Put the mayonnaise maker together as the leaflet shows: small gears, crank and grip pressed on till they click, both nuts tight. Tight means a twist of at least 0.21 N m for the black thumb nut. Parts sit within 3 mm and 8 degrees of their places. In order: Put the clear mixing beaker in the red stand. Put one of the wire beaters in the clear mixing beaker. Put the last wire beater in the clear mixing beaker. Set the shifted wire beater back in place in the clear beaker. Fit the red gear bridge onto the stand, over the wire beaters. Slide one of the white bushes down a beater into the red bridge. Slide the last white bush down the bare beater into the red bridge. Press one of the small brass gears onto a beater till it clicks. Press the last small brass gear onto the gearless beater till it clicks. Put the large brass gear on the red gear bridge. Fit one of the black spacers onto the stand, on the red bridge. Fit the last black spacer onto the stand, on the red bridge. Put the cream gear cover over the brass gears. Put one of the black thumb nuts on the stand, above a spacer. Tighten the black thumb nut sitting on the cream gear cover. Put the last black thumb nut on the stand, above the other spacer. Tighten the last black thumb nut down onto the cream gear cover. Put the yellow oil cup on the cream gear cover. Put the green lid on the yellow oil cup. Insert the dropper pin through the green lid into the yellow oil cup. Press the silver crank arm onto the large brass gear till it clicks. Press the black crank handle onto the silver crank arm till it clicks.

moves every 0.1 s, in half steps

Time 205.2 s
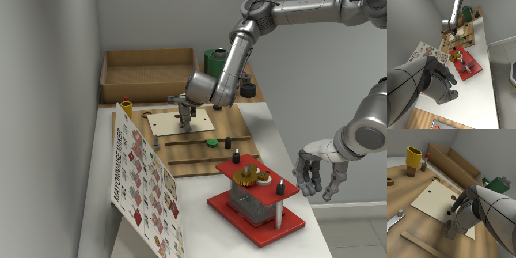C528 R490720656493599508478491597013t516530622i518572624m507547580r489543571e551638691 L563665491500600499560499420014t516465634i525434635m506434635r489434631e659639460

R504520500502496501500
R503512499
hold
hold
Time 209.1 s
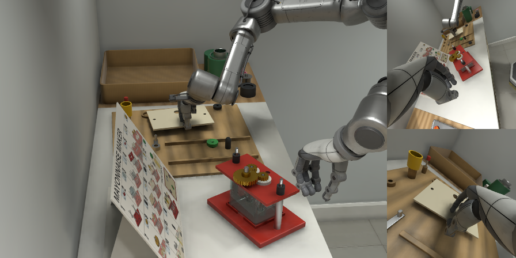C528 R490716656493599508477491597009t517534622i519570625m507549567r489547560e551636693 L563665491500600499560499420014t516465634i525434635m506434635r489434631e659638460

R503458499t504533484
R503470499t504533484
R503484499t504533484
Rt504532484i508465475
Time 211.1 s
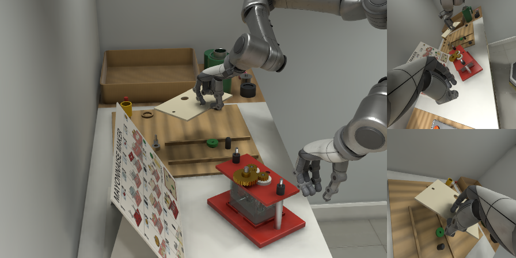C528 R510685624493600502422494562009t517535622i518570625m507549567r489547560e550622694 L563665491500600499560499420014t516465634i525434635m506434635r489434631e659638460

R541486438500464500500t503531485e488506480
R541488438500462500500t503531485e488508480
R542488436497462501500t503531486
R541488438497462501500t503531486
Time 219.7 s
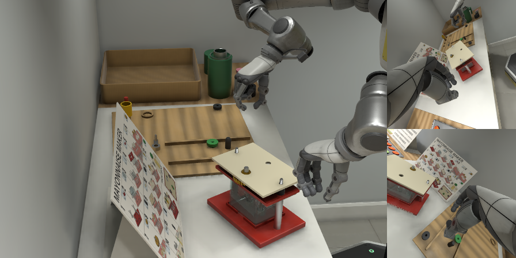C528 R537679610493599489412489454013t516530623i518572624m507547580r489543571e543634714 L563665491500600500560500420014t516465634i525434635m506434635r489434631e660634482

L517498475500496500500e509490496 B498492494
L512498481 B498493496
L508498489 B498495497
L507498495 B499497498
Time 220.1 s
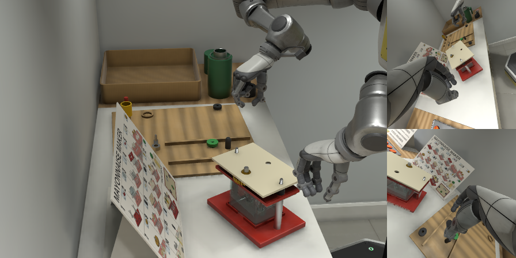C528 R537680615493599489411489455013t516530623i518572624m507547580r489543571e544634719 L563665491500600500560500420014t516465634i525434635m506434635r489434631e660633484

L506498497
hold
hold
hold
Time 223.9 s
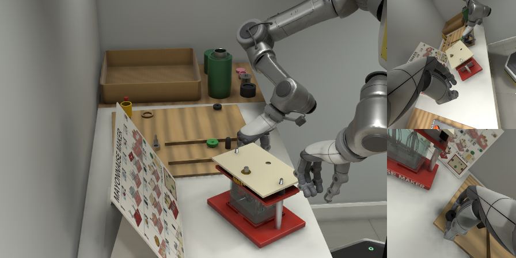C528 R541723608497600499405497469017t516527623i517574624m507547580r489543571e550662703 L564666490500600500560500420014t516465634i525434635m506434635r489434631e660633484

Rt501505500i501494500
Rt501505500i501494500
Rt500503499i500497498
Rt501507497i501493496m500500497r500501498
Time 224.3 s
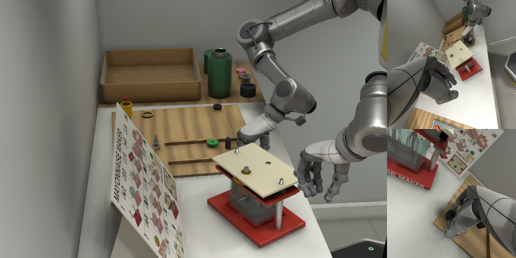C528 R541723608497600499405497469014t516529623i518572624m507547580r489543571e550662703 L564666490500600500560500420014t516465634i525434635m506434635r489434631e660633484

Rt501511496i502489495r500500497
R502498501t501512497i502488496m500500496r500500497
Rt500510498i501490497m500500497r500500497
Rt500506499i500494498m500500497r500500497
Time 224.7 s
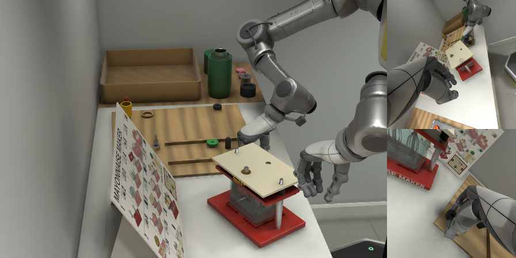C528 R541723607497600499405497469013t516530622i518571624m507548575r489544567e550662703 L564666490500600500560500420014t516465634i525434635m506434635r489434631e660633484

Rt500506499m500500497r500500497
Rt500505499i501495499m500500497r500500497
Ri501495498m500500497r500501497
Rt500505498m500500497r500501497
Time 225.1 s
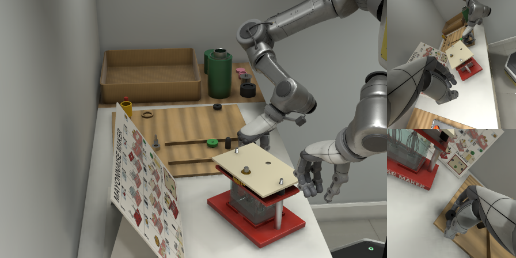C528 R541723607497600499405497469013t516530622i518571624m507548571r489544563e550662703 L564666490500600500560500420014t516465634i525434635m506434635r489434631e660633484

Rt500505498m500500497
Rm500501498r500501499
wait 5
Rt500503499i500498499
Rt500500501i500499500
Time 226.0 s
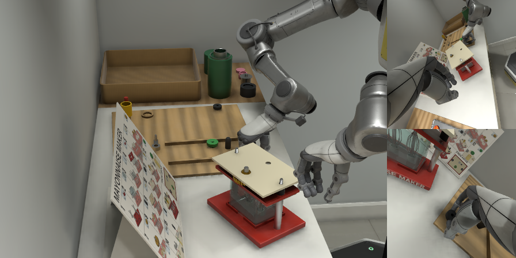C528 R541723607497600499405497469014t516530622i518571623m507548569r489545562e550662703 L564666490500600500560500420014t516465634i525434635m506434635r489434631e660633484

Rt500499500i500501500
Rt500499500
Ri500501500
Rt500499500i500501500
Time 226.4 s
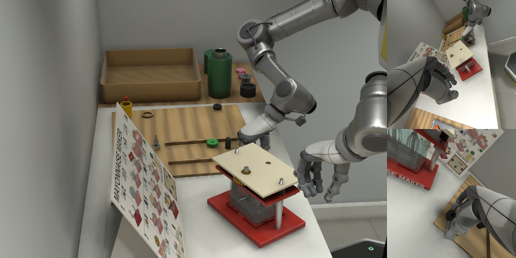C528 R541723607497600499405497469016t516528622i518573624m507548569r489545562e550662703 L564666490500600500560500420014t516465634i525434635m506434635r489434631e660633484

Rt499495500i499505500m500500501
Rt499494500i499506500m500499505r500499505
Rm500498508r500499506
Rm500499508r500498507
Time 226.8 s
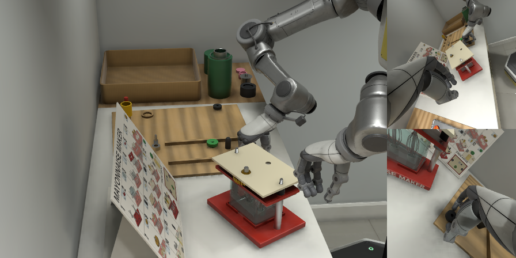C528 R541723607497600499405497469024t515523622i517579624m507547574r490544566e550662703 L564666490500600500560500420014t516465634i525434635m506434635r489434631e660633484

Rm500500505r500499505
Rm500500503
Rm500500502
hold
hold
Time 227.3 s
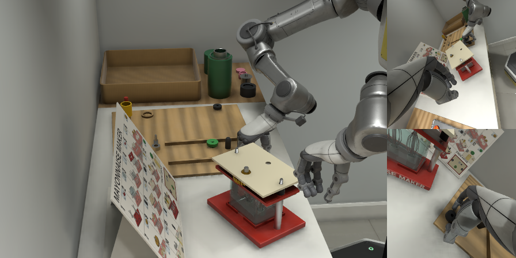C528 R541723607497600499405497469025t515522622i517579624m507547580r490543571e550662703 L564666490500600500560500420014t516465634i525434635m506434635r489434631e660633484

R501482503r500500501e491486500
R501464503e487478500
R501460503e488478501
R501470503501500498500
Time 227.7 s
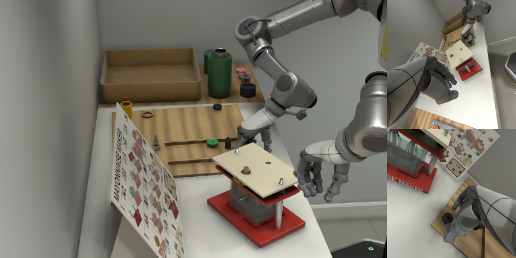C528 R541718607497600499405497469025t515522622i517579624m507547580r489543572e548659703 L564666490500600500560500420014t516465634i525434635m506434635r489434631e660633484

R501482503
hold
R501498503
hold
R501500503
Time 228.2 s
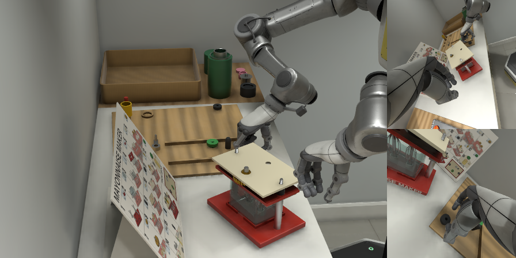C528 R541716608498600499405498469025t515522622i517579624m507547580r489543572e547658703 L564666490500600500560500420014t516465634i525434635m506434635r489434631e660633484

R502514501
R501530498
R501534498
R502528501
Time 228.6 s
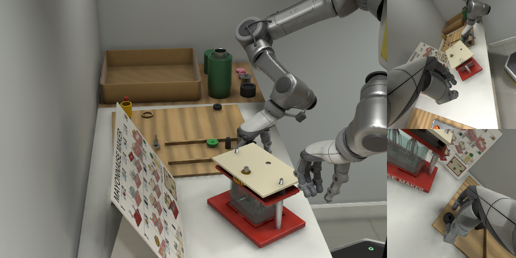C528 R541720607498600500405498469025t515522622i517579624m507547580r489543572e549661703 L564666490500600500560500420014t516465634i525434635m506434635r489434631e660633484

R503516504
hold
hold
hold
Rt501503500i501496500
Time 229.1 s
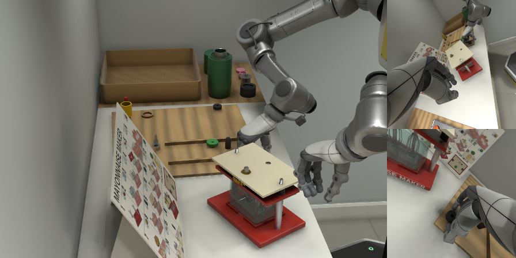C528 R541723607498600499405498469025t515522622i517579624m507547580r489543572e549662703 L564666490500600500560500420014t516465634i525434635m506434635r489434631e660633484

Rt501505500i501495500
Ri501495500
Rt501504500i501495500
Rt501504500i500495500
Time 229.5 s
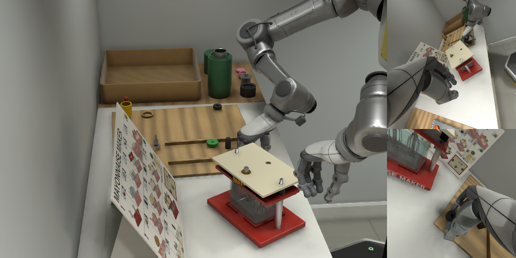C528 R541723607498600499405498469017t516527622i518573624m507547580r489543572e549662703 L564666490500600500560500420014t516465634i525434635m506434635r489434631e660633484

Rt501504500i500495500
Rt500501500i500499499
Rt500504499i501495498m500500499r500500498
Rt501509498i502491496m500500496r500500497
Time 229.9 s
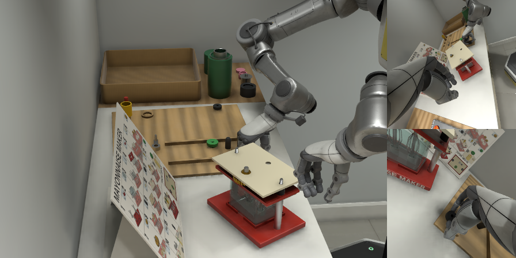C528 R541723607498600499405498469014t516528622i518571623m507547580r489543571e549662703 L564666490500600500560500420014t516465634i525434635m506434635r489434631e660633484

Rt501511497i502488496r500500497
Rt500511497m500500497r500500497
Rt501512497m500500497r500500497
Rt501512497m500500497r500500497
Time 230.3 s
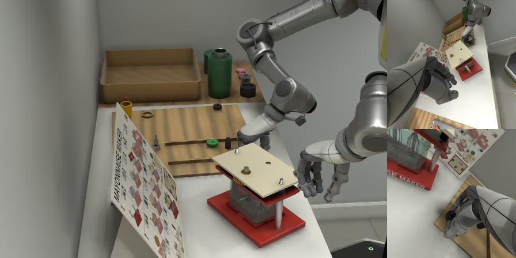C528 R541723607498600499405498469012t516529622i518570623m507547575r490543567e549662703 L564666490500600500560500420014t516465634i525434635m506434635r489434631e660633484

Rt501512497m500500497r500500497
Rt501511497i502489496m500500497r500501497
R502486501500498500500t501511497m500500497r500501497
R504464497500496500500t500511497m500500497r500501497e486476497
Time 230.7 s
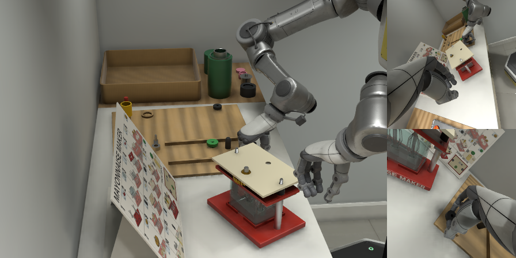C528 R541722607498600499405498468012t516530622i519570624m507547571r489544563e549662703 L564666490500600500560500420014t516465634i525434635m506434635r489434631e660633484

R508444489500488500500t501511497m500501497e479464493
R517434475500476500500t501511497r500501498e477460488
R526436464501466498500t501511497m500501498r499502499e475456483
R529442458501462498500t501511497
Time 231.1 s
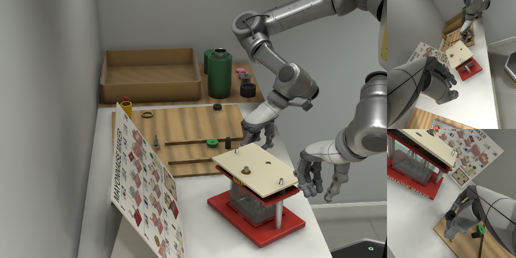C528 R543711603498600499410498457013t516530622i519570624m507548568r489545561e545654700 L564666490500600500560500420014t516465634i525434635m506434635r489434631e660633484

R529448457500460500500t501511497
R529452458498460499500t501511497
R527456458499462497500t501511497
R522460457499462497500e484460474
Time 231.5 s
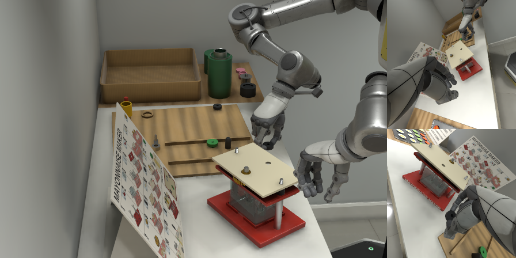C528 R550700592499600499428498430013t516530622i519570624m507548567r489547560e541646696 L564666490500600500560500420014t516465634i525434635m506434635r489434631e660633484

R520462454500460500500e484456471
R516462452500460500500e484454469
R513464450498462499500e486458470
R509464448498462499500
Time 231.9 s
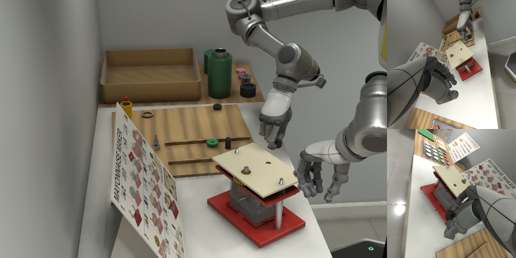C528 R554692581499600499451499413013t516530622i519570624m507548567r489547560e538637689 L564666490500600500560500420014t516465634i525434635m506434635r489434631e660633484

R505466448499460497500
R504466446499460497500
R500468444498462499500
R497468444498462499500
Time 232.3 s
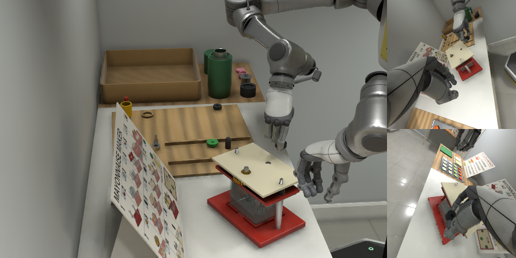C528 R554687571500600499475499403013t516530622i519570624m507548567r489547560e536627680 L564666490500600500560500420014t516465634i525434635m506434635r489434631e660633484

R496470444498460499500
R494470443498460499500
R494470443498462499500
R492470442498462499500
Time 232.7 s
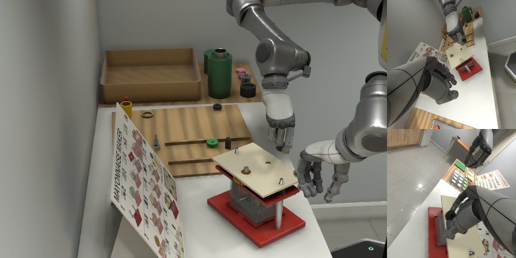C528 R553680557500600499507499400013t516530622i519570624m507548567r489547560e536616669 L564666490500600500560500420014t516465634i525434635m506434635r489434631e660633484

R492472442498462499500
R493474440497462501500
R495478441497460501500
R494484443499460502500
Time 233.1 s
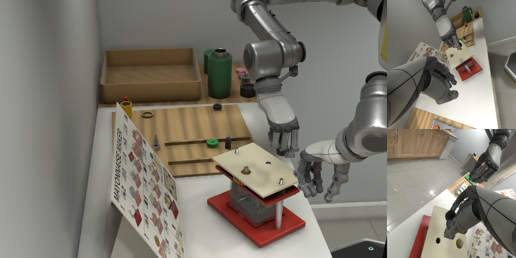C528 R551675543501600498535498406013t516530622i519570624m507548567r489547560e539612654 L564666490500600500560500420014t516465634i525434635m506434635r489434631e660633484

R497498446500464500500
R498520452498468499500
R499534468497476501500
R499538488
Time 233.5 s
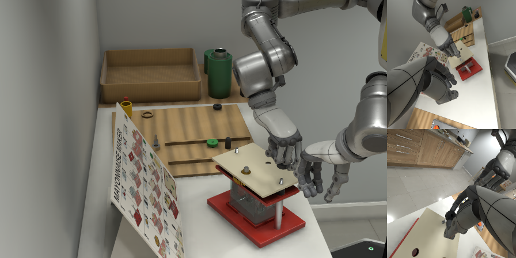C528 R550679532502600498556497417013t516530622i519570624m507548567r489547560e545619639 L564666490500600500560500420014t516465634i525434635m506434635r489434631e660633484

R501528503499498502500
R502514505e506506489
hold
hold
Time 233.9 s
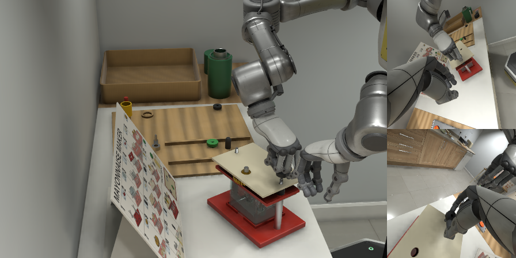C528 R550683532502600498557497418013t516530622i519570624m507548567r489547560e546621638 L564665491500600500560500420014t516465634i525434635m506434635r489434631e660633484

hold
R501498503
R500502504496500500500
R500506504
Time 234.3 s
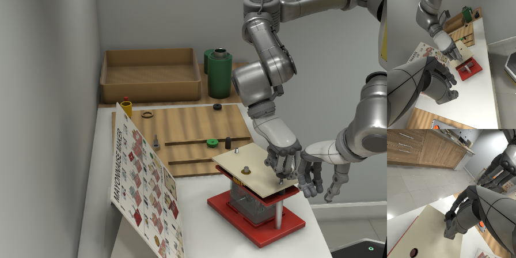C528 R550683532502600497557496418013t516530622i519570624m507548567r489547560e546621639 L564666490500600500560500420014t516465634i525434635m506434635r489434631e660633484

R500508504
R501508503
R501510503
R503508504
